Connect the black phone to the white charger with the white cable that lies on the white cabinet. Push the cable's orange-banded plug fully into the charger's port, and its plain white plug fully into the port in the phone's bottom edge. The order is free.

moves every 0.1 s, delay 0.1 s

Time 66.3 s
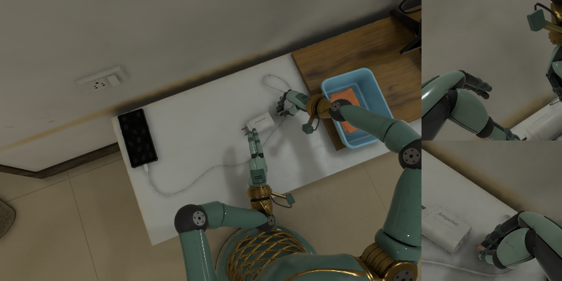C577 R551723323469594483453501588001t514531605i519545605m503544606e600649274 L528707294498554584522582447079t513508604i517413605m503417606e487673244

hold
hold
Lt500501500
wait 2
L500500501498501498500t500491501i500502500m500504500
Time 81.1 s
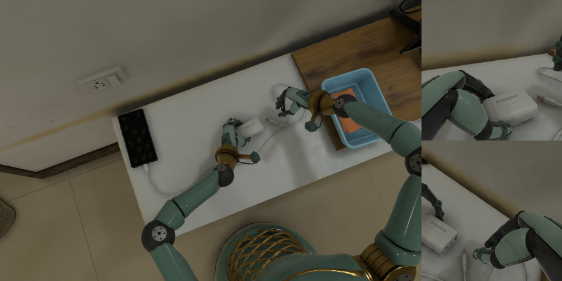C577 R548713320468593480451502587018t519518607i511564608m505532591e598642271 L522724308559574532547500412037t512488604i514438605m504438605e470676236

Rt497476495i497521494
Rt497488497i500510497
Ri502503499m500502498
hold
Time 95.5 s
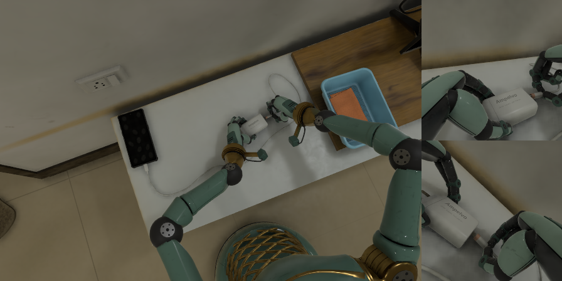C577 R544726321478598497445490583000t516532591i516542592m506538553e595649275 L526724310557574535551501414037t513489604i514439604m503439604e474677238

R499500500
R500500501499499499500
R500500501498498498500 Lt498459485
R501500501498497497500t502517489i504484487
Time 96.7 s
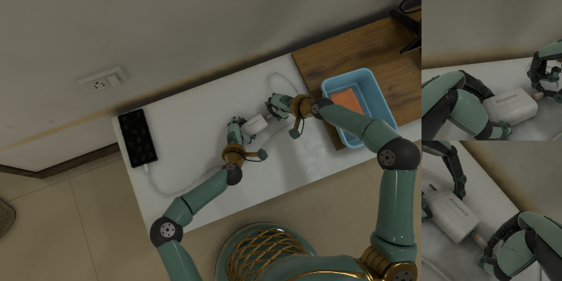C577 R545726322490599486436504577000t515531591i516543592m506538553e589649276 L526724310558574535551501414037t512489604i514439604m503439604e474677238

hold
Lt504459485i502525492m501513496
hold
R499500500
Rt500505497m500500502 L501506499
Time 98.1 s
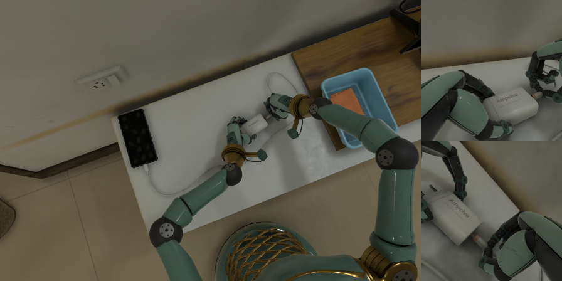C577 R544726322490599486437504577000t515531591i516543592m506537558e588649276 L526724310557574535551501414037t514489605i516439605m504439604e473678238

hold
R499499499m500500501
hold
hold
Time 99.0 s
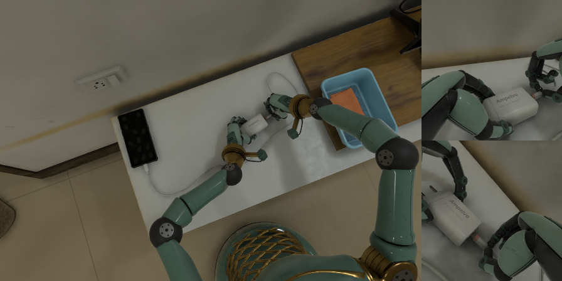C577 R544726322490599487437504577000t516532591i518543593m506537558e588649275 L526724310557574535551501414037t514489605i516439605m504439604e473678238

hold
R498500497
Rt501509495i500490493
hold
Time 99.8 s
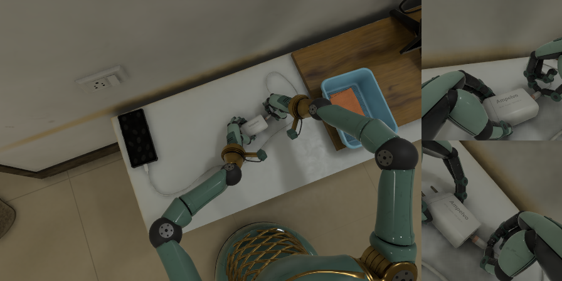C577 R543726321490599487437504578000t514532591i516543593m506537556e588649275 L525724309558574534551500414037t513489604i516439605m504439604e473677238

R500500497500502499500t502511494i502489492m500500498
R499500497500502499500t502510494
R499500497500502500500m500501498
R499500497499502500500t502510495
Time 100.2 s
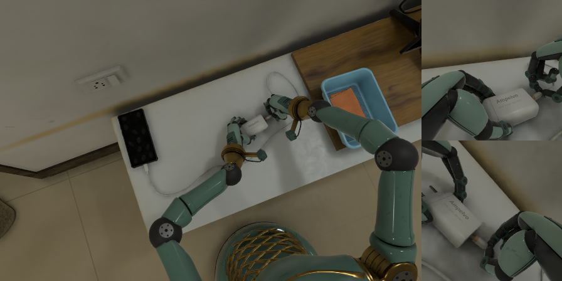C577 R544726321490599487440504580000t514532591i516543592m506537554e587647275 L525724309558574534551500414037t513489604i516439605m504439604e473677238

R499501497499502500500i502490493
R498501497500502500500
hold
Rt502509495
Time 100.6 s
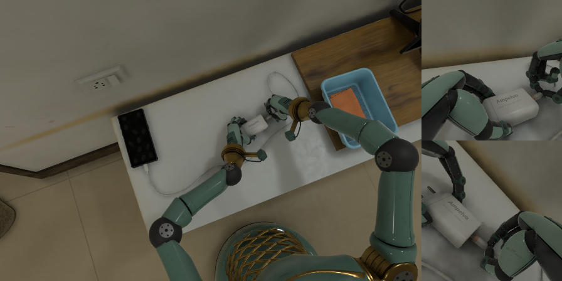C577 R544726321490599487442504581000t514532591i516543593m506538553e587647275 L525724309558574534551500414037t513489604i516439605m504439604e473677238

hold
R498500497
hold
L502506500
R498501497
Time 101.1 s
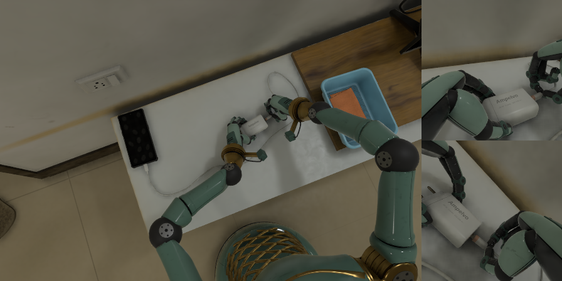C577 R544726321490599487442504581000t514532591i516543593m506538553e587647275 L525724309558574534551500414037t513489604i516439605m504439604e473677238

R498501496
hold
R497500496 L502507501
R497500496
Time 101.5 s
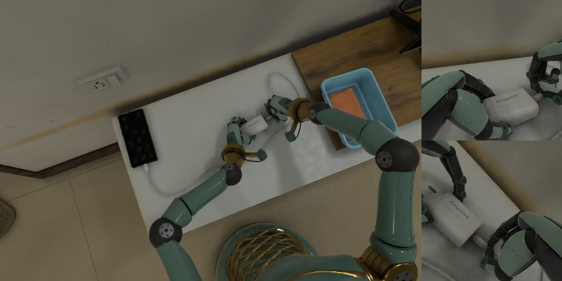C577 R544726320490599487442504582000t514532591i516543593m506538553e587646274 L525724310558574534551500414037t513489604i516439605m504439604e473677238

R497500495t502508496i502491494 L503507500
L503507501
R496500496t501506497i501493496m500500501
Rt501504497i501494496m500500502
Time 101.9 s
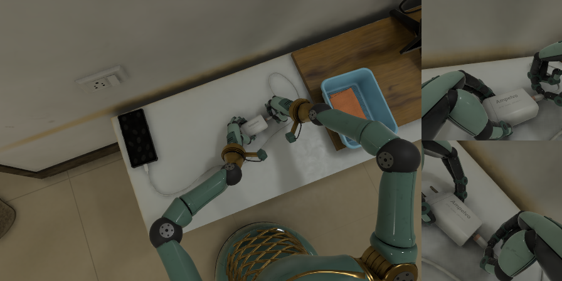C577 R544726320490599487442504582000t514532591i516543593m506538553e587646274 L526724310558574534551500414037t513489604i516439605m504439604e473677238

hold
Rm500499503
hold
hold
hold
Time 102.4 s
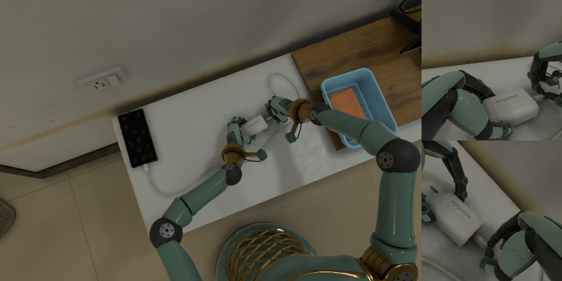C577 R544726320490599487442504582000t514531591i516543592m506537556e587646274 L525724310558574534551500414037t513489604i516439605m504439604e473677238

R495500496 L504508501
hold
R494501496
hold
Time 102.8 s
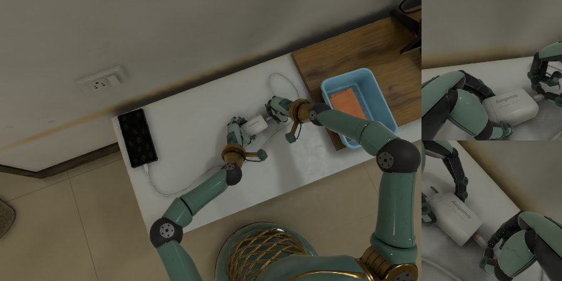C577 R544726320490599487442504582000t514531591i516543592m506536556e587646274 L525724310558574534551501414037t512489604i516439605m504439604e473677238

R493500496 L505508501
hold
hold
L505508502
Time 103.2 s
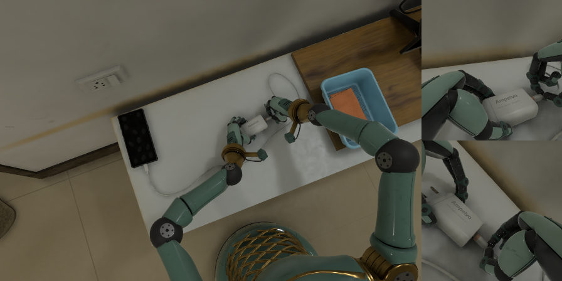C577 R544726320490599487442504582000t514531591i516543592m506536556e586646274 L525724310557574535551500414037t512489604i515439605m504439604e473677238

R493500496
hold
L506508501
hold
Rt501506498i501493496
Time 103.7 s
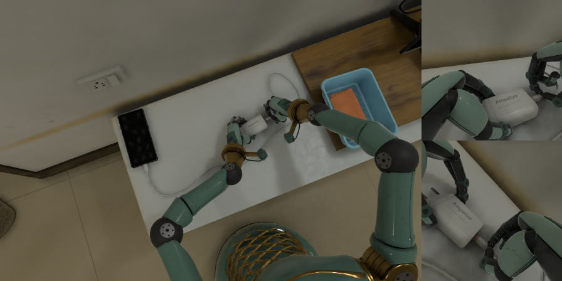C577 R543726319490599487442505581000t514531590i516543592m506536556e586646274 L525724310557574535551500414037t512489604i515440604m504439604e474677238

Rt501507497 L505508501
Ri502492495m500501499
Rt502508496
Ri502491494m500501498
R498501498t502509495i502490493 L504507500
R499501499 L503506500
R500500499 L502505500
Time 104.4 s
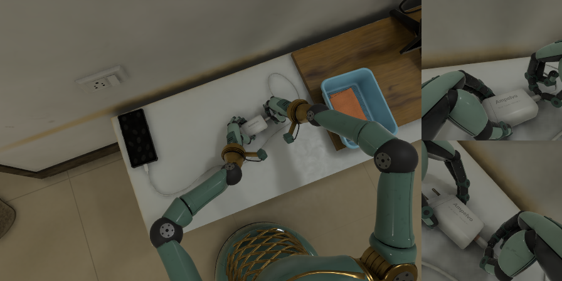C577 R543726319490599487442505581000t514532591i516543592m506538555e586646274 L525724310558574534551500414037t512489604i515440604m504439604e474677238

R500500499t501508496i501491494m500500499 L501505500
R501500500 L501504499
Rt501509495i501490493 L500504499
R502500500 L500503499
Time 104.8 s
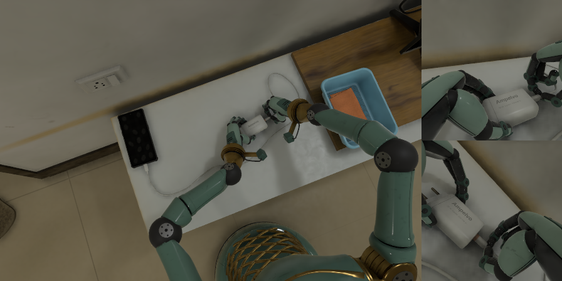C577 R543726320490599487442505581000t515532591i517543593m506538554e586646274 L525724310558574534551500414037t512489604i516439605m504439604e473677238

hold
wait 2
R500499499
Ri501490493m500500499 L500502499t502468492i501519495m500509498
Rt500504497i500495495m500500501 Lt501488499i501507499m500503499
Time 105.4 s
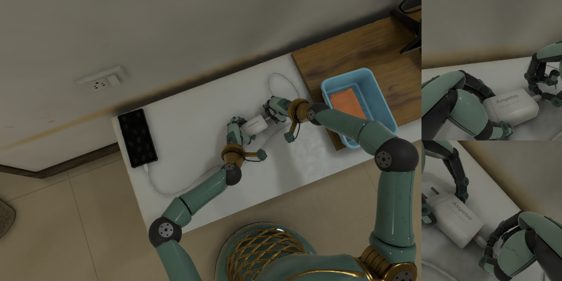C577 R543726320490599487442505581000t515532591i517543593m506538554e586646274 L525724310558574534551500414037t513489604i516439605m504439604e473677238

Rt499495500i499507499m499500505 Lt500501500i500499500m500499500
Rt499488501i498517499m500498507 Lt500502500i499498500m500498500
Rt499487500i498518500m500499504 Lt500502499i499497500m500496500
Rt499489500i498513500m500499504 L500501499t500503499i499496500m500495500
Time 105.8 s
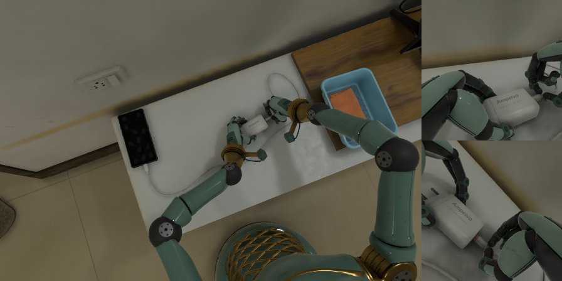C577 R543726320490599487442505581007t514526591i515553591m505536559e587646274 L525724310558574534551500414042t513492604i516437605m504438604e473677238

Ri499505500m500500503 Lt500509499i500488500m499485501
Rt500498500 Li501487500m499480501
Lt499505500m499479500
Ri500499500 Lt499501501i502495500m498483500
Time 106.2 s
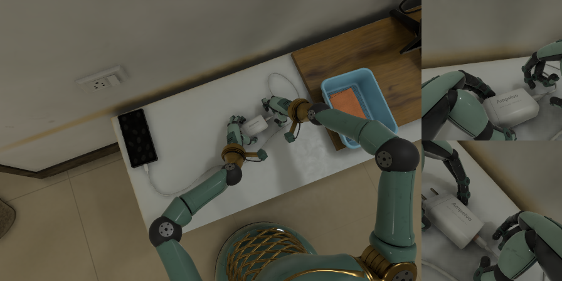C577 R543726320490599487442505581018t514518590i514561591m506536562e587646274 L526724309557574534551500414062t513500604i516426605m504425605e473677238

R500499499 L499500500t500499501m498489500
R500492499 L500494500
R500484499t499496500i499504500 L500487499m498499500
R502479498t499489503i499513504 L499482497t500499500m500508501
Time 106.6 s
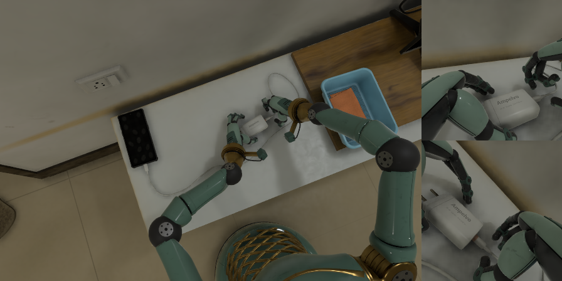C577 R543724320490599487442505581018t514518590i514560591m506536562e587643273 L526723310557574534551500414070t513500604i518423605m503411605e473675238

R505476495t499485509i499519512 L498480496t500506500i500493500m501504500
R513469491t500482513i500524512 L497478492t500511499i500488499m501497501
R520463487t502481510 L495475487
R521463486t501486504i501508501e509486490 L492470481m500495500e484484489
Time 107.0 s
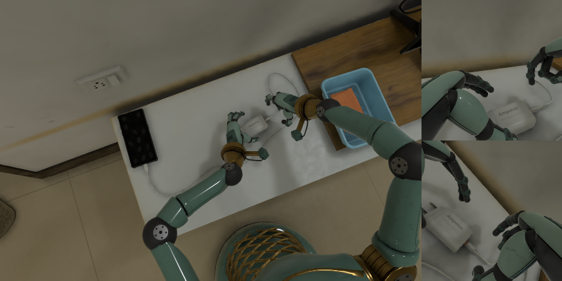C577 R547711317489599487442504581048t513501602i512585604m506536562e592633266 L524713307557574534551500414080t513507604i518414605m503413605e469668236

R519467487t499492500e513481481 L490468477
R514475490 L490471478
R509484494 L492476481
R504493497 L494483486
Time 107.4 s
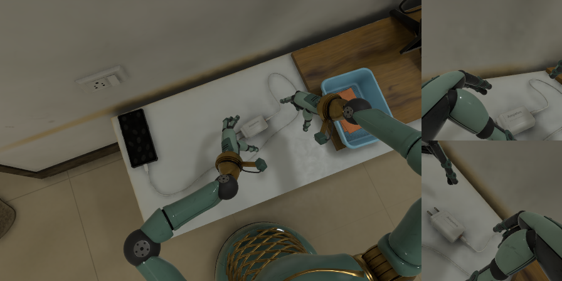C577 R555698313489599487442504581060t513490603i513588604m506536562e597626259 L520700298557574535551500414080t513510603i518411604m503410605e462660229

R501498498 L496489491
L498495496
hold
L500500499
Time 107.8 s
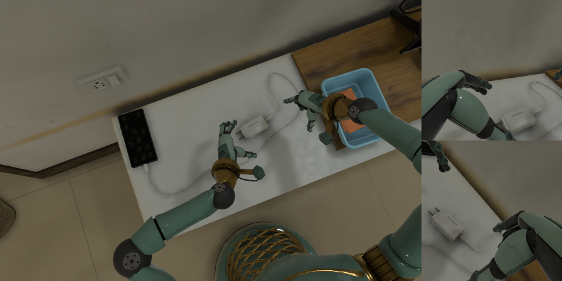C577 R555697312490599487442505581060t512490603i513588604m506536562e597626258 L519696295558574534551500414080t513510603i518411604m503410605e461658227

hold
R500500499
hold
hold
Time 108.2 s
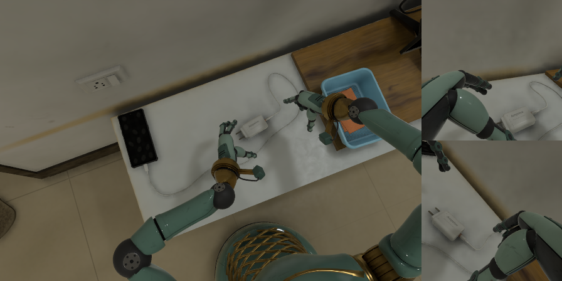C577 R555697312490599487442505581060t512490603i513588604m506536562e597626259 L519696295558574534551500414080t513510603i518411604m503410605e461658227

hold
hold
hold
hold
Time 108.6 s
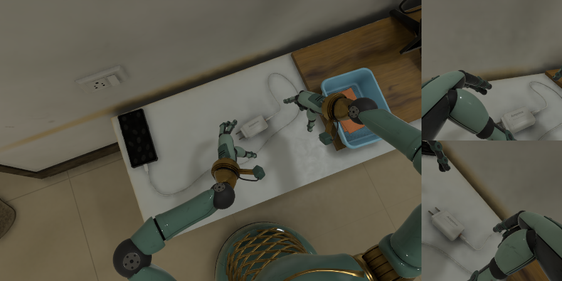C577 R555697312490599487442505581060t512490603i513588604m506536562e597626259 L519696295558574534551500414080t513510603i518411604m503410605e461658227

done
